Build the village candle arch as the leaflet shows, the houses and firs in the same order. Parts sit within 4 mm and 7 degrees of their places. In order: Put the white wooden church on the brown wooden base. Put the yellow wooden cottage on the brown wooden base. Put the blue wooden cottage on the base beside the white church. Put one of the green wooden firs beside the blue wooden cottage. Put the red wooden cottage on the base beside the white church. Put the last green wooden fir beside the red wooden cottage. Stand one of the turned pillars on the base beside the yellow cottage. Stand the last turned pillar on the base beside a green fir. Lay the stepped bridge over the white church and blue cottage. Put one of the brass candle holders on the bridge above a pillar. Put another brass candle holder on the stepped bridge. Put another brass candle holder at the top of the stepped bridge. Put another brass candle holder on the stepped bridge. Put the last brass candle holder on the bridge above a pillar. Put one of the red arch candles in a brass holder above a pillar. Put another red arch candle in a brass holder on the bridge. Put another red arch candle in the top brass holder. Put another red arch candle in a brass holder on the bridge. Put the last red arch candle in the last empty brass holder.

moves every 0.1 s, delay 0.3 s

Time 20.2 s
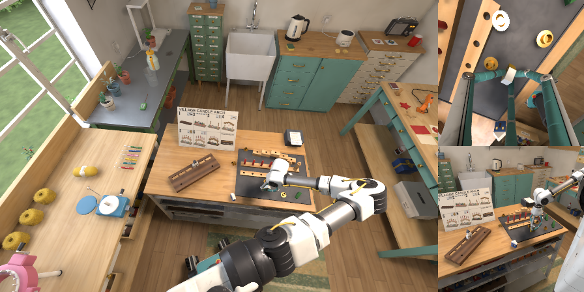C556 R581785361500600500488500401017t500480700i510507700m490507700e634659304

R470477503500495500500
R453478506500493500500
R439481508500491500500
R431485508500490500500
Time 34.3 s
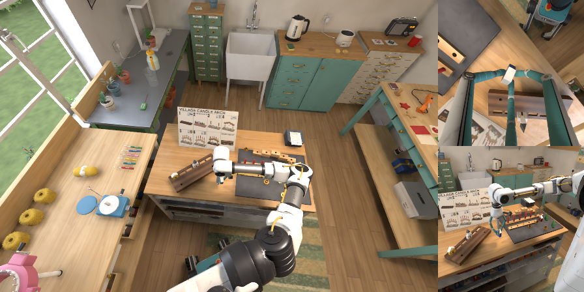C556 R506768370500600500401500487017t500480700i511506699m490507699e596694338

R453487524500526500500
R452491524500526500500
R452495524501526500500
R452498524501526500500
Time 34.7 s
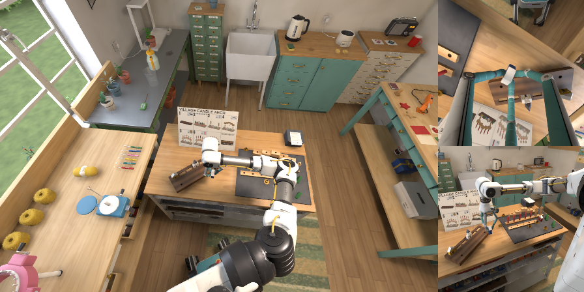C556 R494761376500600500401500512017t500480700i511506699m490507699e583695345

R452500524501526500500
R452504524501526500500
R452509523501526500500
R455517522501526501500
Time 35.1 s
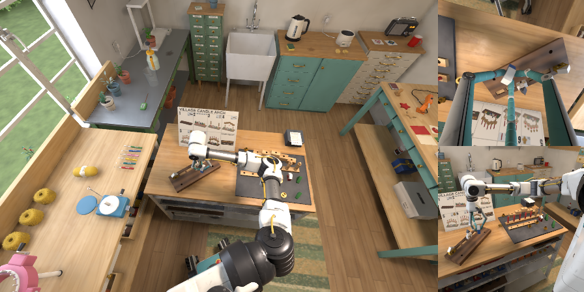C556 R478759384500600499408500539017t500480700i511506699m490507699e566697349

R460525519501525501500
R470534515501525501500
R480540510501523500500
R490539505501516500500e471509492
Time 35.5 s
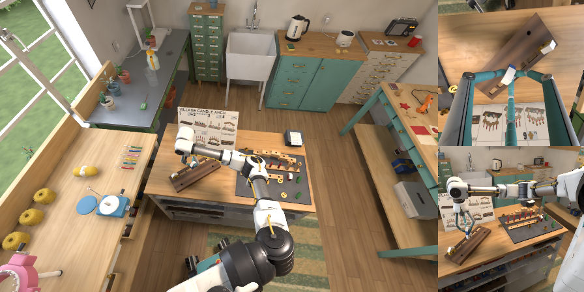C556 R461762392500600499425501567017t500480700i511506699m490507699e548698351

R496532502
R500520501
hold
hold
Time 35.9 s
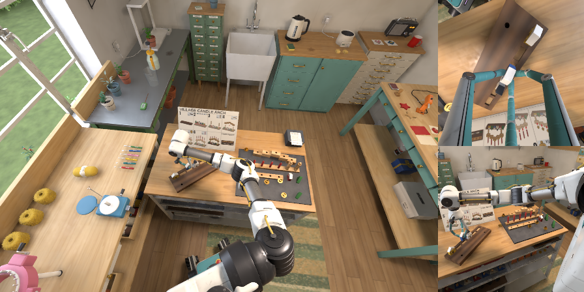C556 R455772396501600499441501581017t500480700i511506699m490507699e536701348

R502501498
hold
hold
R502501500498501500500
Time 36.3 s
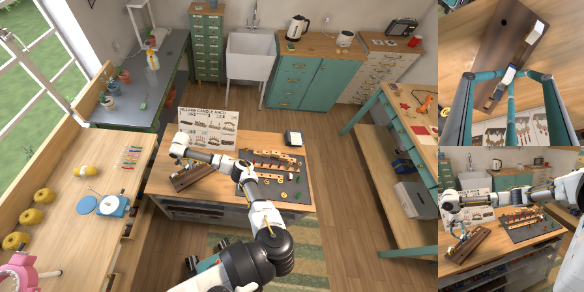C556 R454777396500600500444500583017t500480700i511506699m490507699e535702348

R501504501496503499500
R500506502494503498500
R501507501
R501507500
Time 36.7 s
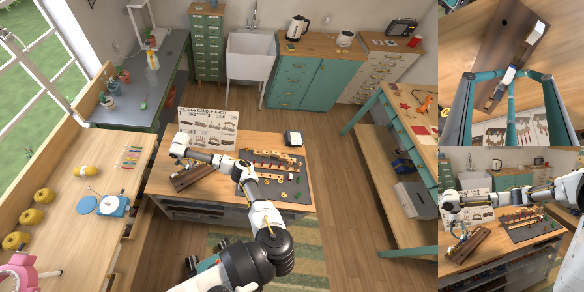C556 R454777396500600499444501583017t500480700i511506699m490507699e535702348

R502507498
R502508499
R502508499
R502507499
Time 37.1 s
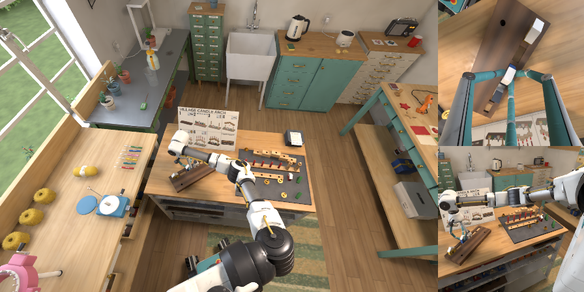C557 R454779397502600494446506584017t500480700i511506699m490507699e531701347

hold
hold
hold
Rt500500499i501500500m499500500
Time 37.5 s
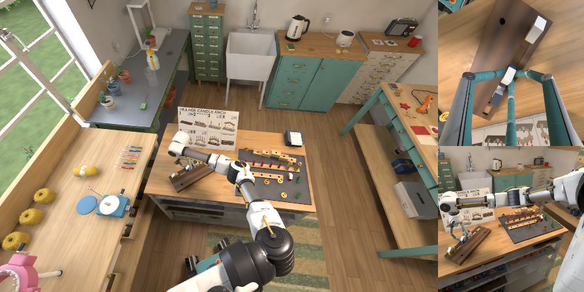C556 R454781397502600494446506584017t500480700i511506699m490507699e531702347

Rt500500499i501500500m500500501
Rt500499500m499500500
Ri501500500m499500500
R502494498t500498500i502501500m498501499
R502485498t500498500i503501500m497501500
R502470499t500494500i510505500m491505500
R504458498t500494500i511506500m490505501
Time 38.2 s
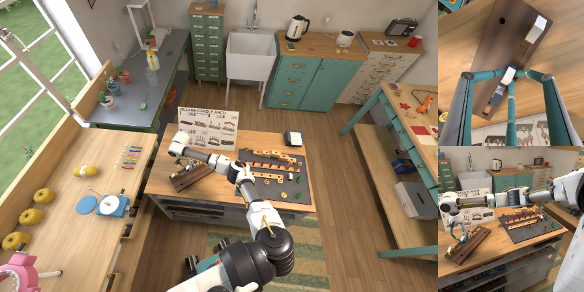C556 R454781397502600495446506584020t500478700i511507699m489507699e531702347

R517451495t500497500i508505500m491504501
R532451490500498501500e531487511
R551459486500497501500t500501500m498501500e549492509
R563469483500496501500t500501500e559494506
